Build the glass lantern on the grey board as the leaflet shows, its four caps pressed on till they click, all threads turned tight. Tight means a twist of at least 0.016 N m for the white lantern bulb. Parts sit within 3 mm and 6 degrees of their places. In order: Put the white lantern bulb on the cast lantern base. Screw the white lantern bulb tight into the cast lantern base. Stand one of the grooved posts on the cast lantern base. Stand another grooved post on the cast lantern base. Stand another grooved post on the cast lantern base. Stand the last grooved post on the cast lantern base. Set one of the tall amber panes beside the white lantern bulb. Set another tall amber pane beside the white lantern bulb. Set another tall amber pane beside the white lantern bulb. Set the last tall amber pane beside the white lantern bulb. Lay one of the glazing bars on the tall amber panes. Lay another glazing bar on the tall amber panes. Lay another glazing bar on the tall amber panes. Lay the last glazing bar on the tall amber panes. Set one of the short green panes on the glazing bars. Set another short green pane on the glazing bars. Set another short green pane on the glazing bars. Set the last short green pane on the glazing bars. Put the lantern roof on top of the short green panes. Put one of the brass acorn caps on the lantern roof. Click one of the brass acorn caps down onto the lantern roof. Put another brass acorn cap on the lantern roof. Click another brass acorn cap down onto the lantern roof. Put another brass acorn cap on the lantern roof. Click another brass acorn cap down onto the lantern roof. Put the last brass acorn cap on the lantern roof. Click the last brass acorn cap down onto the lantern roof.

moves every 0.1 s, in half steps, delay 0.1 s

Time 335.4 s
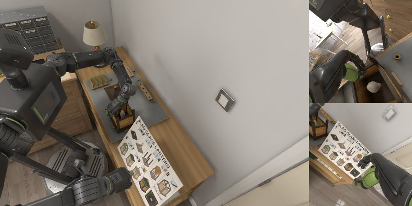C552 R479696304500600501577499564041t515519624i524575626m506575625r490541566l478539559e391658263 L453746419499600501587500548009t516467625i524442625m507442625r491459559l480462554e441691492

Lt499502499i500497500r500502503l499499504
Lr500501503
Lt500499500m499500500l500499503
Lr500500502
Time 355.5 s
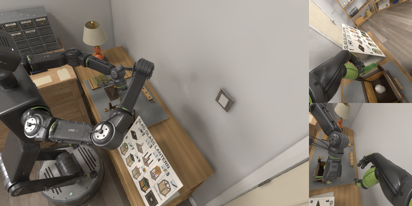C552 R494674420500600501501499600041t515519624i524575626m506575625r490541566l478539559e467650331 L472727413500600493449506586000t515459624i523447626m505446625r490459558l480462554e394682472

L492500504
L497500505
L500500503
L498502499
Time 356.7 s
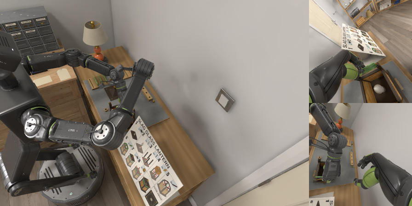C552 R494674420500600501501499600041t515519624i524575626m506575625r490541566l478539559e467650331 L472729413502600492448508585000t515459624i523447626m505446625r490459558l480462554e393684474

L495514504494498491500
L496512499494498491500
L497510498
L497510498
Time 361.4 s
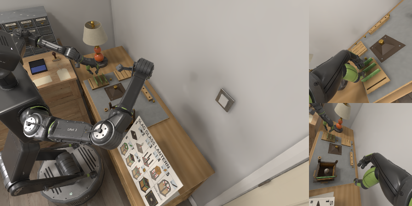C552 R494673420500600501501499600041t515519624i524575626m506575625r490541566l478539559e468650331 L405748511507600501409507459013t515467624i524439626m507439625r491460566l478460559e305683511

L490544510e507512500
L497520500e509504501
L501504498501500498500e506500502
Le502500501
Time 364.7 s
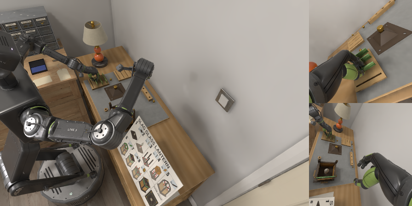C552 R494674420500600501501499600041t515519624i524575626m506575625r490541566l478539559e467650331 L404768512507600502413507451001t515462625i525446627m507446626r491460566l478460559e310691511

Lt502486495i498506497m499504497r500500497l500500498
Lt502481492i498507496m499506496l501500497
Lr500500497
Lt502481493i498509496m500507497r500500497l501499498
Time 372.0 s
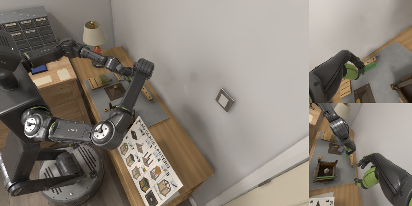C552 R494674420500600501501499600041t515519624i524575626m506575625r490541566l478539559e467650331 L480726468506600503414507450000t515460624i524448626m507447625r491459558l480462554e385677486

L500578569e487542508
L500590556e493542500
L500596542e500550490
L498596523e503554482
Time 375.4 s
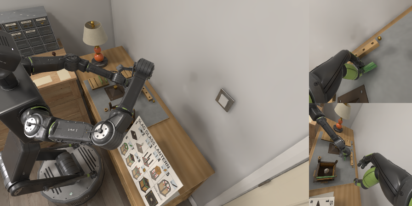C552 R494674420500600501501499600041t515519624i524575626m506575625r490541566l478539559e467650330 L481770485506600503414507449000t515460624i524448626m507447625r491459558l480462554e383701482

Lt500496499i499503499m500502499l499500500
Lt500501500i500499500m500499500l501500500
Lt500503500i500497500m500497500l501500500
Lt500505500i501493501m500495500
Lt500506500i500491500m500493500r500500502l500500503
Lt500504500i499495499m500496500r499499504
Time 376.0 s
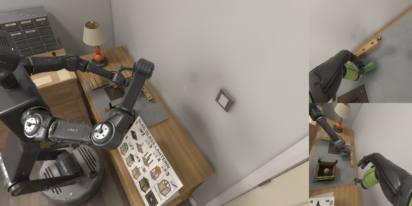C552 R494674420500600501501499600041t515519624i524575626m506575625r490541566l478539559e467650330 L481770485506600503414507449004t515463624i525444626m507444625r491459558l479462554e383701482

Lm499498500r499500504
Lr500500504
Lr500500503l500500501
Lr500500502
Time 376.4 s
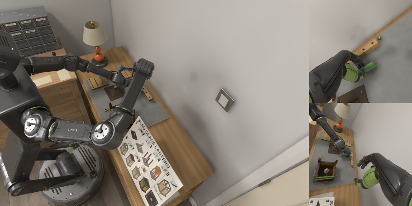C552 R494674420500600501501499600041t515519624i524575626m506575625r490541566l478539559e467650330 L481770485506600503414507449013t515467624i524439625m507439625r490459562l479462557e383701482

L499498502500502500500r500500502l500500501
L498500503501504498500l500499501
L498502503503506500500
L498502503502506501500r500501501l500499501
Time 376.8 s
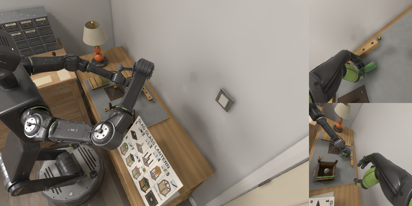C552 R494674420500600501501499600041t515519624i524575626m506575625r490541566l478539559e467650330 L481770486507600503413508451013t515467624i524439625m506439625r490459565l479462558e383701482

hold
hold
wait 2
Lt500495500i500504500m500505500
hold
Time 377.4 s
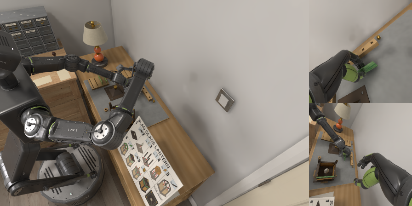C552 R494674420500600501501499600041t515519624i524575626m506575625r490541566l478539559e467650330 L481771486506600504412507453013t515467624i524439625m506439625r490460566l479461559e383701481

Lt500495500i500504500m500505500
Lt500495500i500505500m500505500
Lt500495500m500505500
Lt500498500i500505500m500501500
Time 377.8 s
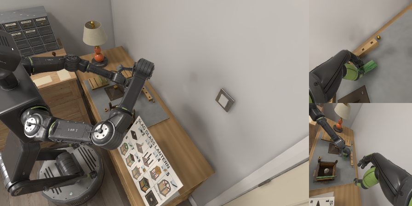C552 R494674420500600501501499600041t515519624i524575626m506575625r490541566l478539559e467650330 L481771486506600504412507453002t515462625i524444625m506445625r490460566l479461559e383701481

Lt501495498i499501499m500502498
Lt501488496i499504498m500505497r500499498l500500499
Lt502482493i498506497m499508496r500500497l501500497
Lt502482493i498508497m499508496
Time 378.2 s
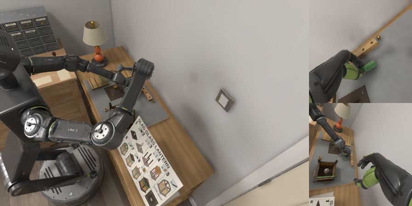C552 R494674420500600501501499600041t515519624i524575626m506575625r490541566l478539559e467650330 L481771486506600504412507453000t515461625i524446625m506446625r490460566l479461559e383701482

Lr500500497l501499497
Lm500508496r500500497l501499498
Lr500500497l500500498
Lr500500497l500500498
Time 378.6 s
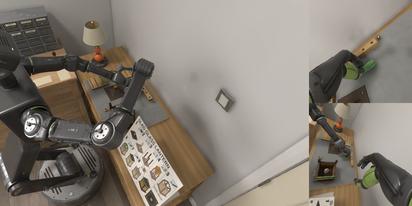C552 R494674420500600501501499600041t515519624i524575626m506575625r490541566l478539559e467650330 L481771486506600504412507453000t515459624i523446625m506446625r490460562l479460555e383701481

hold
Lr500499497l500499498
hold
Ll501501501
Ll501501501
Ll501501501
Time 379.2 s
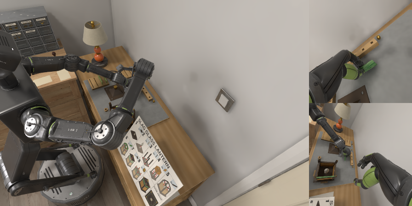C552 R494674420500600501501499600041t515519624i524575626m506575625r490541566l478539559e467650330 L481771486506600504412507453000t515459624i523446625m507446625r491459557l479460552e383701481

Ll501501501
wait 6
L497494500
L497488500
L496482499
L496476499
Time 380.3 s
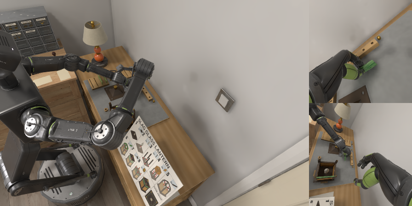C552 R494674420500600501501499600041t515519624i524575626m506575625r490541566l478539559e467650330 L481770486506600504412507453000t515459624i523446625m507446625r491459557l480462554e383701482

L498456499
L498434496
L496412488e498456520
L493396478e501446520
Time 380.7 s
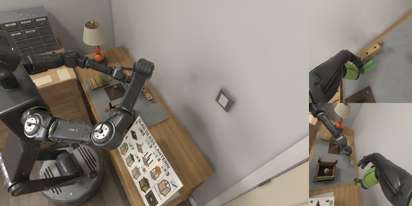C552 R494674420500600501501499600041t515519624i524575626m506575625r490541566l478539559e467650330 L481761486506600504412507453000t515459624i523446625m507446625r491459557l480462554e382697485

L493396461e504444512
L494402449
L493410434
L491420423
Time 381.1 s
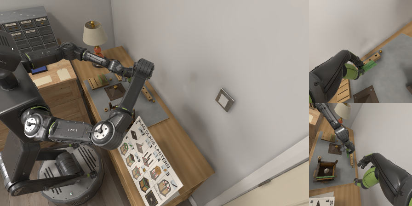C552 R494674420500600501501499600041t515519624i524575626m506575625r490541566l478539559e467650330 L480737476507600504412508453000t515459624i523446625m507446625r491459557l480462554e382685489

L491434413
L489444404e530470468
L488458399502498501500e534474458
L490470397e536480452
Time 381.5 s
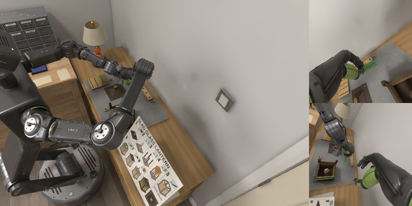C552 R494674420500600501501499600041t515519624i524575626m506575625r490541566l478539559e467650330 L479724459506600504412507453000t515459624i523446625m507446625r491459557l480462554e386677485

L490484397e533486450
L489494404
L491508433
L493514465
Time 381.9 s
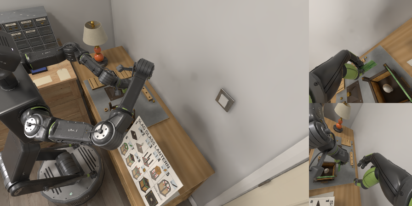C552 R494674420500600501501499600041t515519624i524575626m506575625r490541566l478539559e467650331 L477721435506600505412507452000t515459624i523446625m507446625r491459557l480462554e393674474

L495510489
L497502498
hold
hold
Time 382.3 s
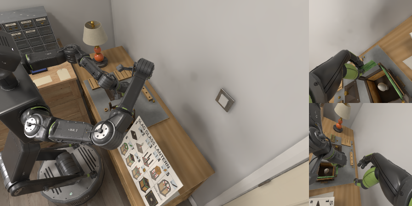C552 R494674420500600501501499600041t515519624i524575626m506575625r490541566l478539559e467650331 L476723432505600505412507452000t515459624i523446625m507446625r491459557l480462554e395675472

hold
hold
hold
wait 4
L497504500501500498500
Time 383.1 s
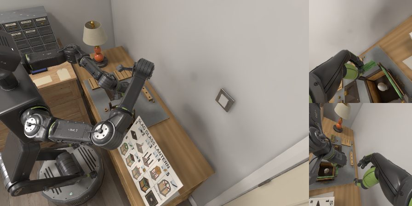C552 R494674420500600501501499600041t515519624i524575626m506575625r490541566l478539559e467650331 L476723432505600505412507452000t515459624i523446625m507446625r491459557l480462554e395675471

L500512500
L500516500500502497500
L500514500
L499512502
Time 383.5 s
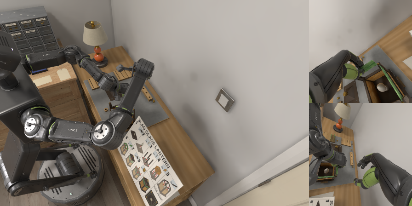C552 R494674420500600501501499600041t515519624i524575626m506575625r490541566l478539559e467650331 L477725432506600505412508452000t515459624i523446625m507446625r491459557l480462554e395677471

L499508504
L499506504
L499504504
L500504500
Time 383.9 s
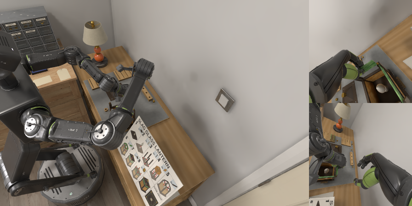C552 R494674420500600501501499600041t515519624i524575626m506575625r490541566l478539559e467650331 L477728433507600505412508453000t515459624i523446625m507446625r491459557l480462554e395679472

hold
L495500497
L492500497
L493500500
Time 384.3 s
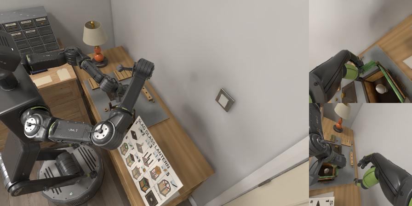C552 R494674420500600501501499600041t515519624i524575626m506575625r490541566l478539559e467650331 L478729433507600505412508453000t515459624i523446625m507446625r491459557l480462554e395679471

L493500503
L496502502
L499502502
L500500500
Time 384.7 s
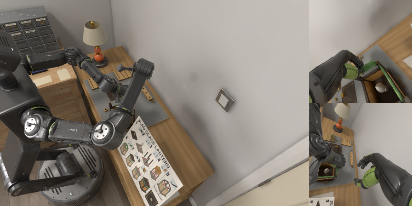C552 R494674420500600501501499600041t515519624i524575626m506575625r490541566l478539559e467650331 L477730433507600505412508453000t515459624i523446625m507446625r491459557l480462554e395680472

hold
hold
hold
L499502502
L499508502
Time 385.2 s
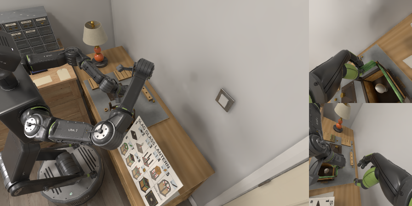C552 R494674420500600501501499600041t515519624i524575626m506575625r490541566l478539559e467650331 L477730432507600505412508453000t515459624i523446625m507446625r491459557l480462554e395680471

L497512500
L494512498
L492512497
L492514497
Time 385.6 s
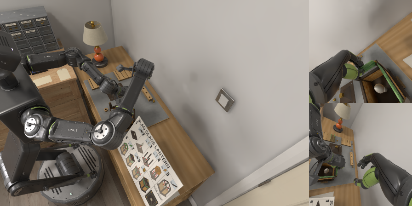C552 R494674420500600501501499600041t515519624i524575626m506575625r490541566l478539559e467650331 L477733433507600505412508453000t515459624i523446625m507446625r491459557l480462554e395682471

L496514499e502522494
L499514502e499528494
L499512502502500501500
L497508500
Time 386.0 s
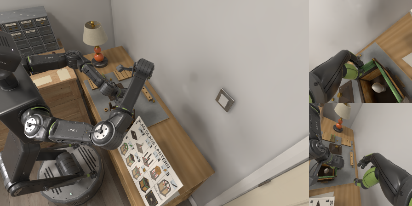C552 R494674420500600501501499600041t515519624i524575626m506575625r490541566l478539559e467650331 L477737432507600505412508453000t515459624i523446625m507446625r491459557l480462554e394686471

L497508500
L497504500
hold
hold
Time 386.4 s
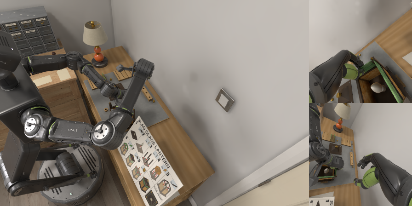C552 R494674420500600501501499600041t515519624i524575626m506575625r490541566l478539559e467650331 L477739432506600505412508453000t515459624i523446625m507446625r491459557l480462554e394687470

Lt501487495i499506498m499506497l500501500
Lt500496498i500502499m500502499l500501500
Lt500501500i500499500m500499500l500499500
Lt500503500i500497500m500497500l500499500
Lt500504500i500495500m500495500
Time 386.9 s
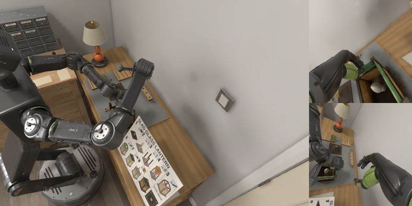C552 R494674420500600501501499600041t515519624i524575626m506575625r490541566l478539559e467650331 L477739432506600505412508453000t515461624i524446625m507446625r491459557l479462554e394687470

Lt500507500i500493500m500493500r500501502l500500502
Lt500505500i500496500m499495500r500501506l501501502
Lm499498500l500499504
Ll500499503
